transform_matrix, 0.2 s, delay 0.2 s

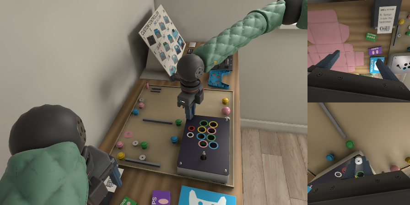R 758 -80 870, -1 0 -100, -5 -100 0, 21. L 741 394 1043, 0 0 -100, 0 -100 0, 110. Base. Camera 514 461 1447, 46 -61 -65, -84 -52 -11
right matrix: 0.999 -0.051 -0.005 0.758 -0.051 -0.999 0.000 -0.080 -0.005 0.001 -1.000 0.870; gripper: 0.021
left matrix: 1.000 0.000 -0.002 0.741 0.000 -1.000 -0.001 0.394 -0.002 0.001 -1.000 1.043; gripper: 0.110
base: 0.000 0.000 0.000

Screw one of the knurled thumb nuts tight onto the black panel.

right matrix: 0.595 -0.803 -0.003 0.759 -0.803 -0.595 -0.001 -0.080 -0.001 0.003 -1.000 0.870; gripper: 0.000
left matrix: 1.000 0.000 -0.001 0.742 0.000 -1.000 -0.001 0.394 -0.001 0.001 -1.000 1.043
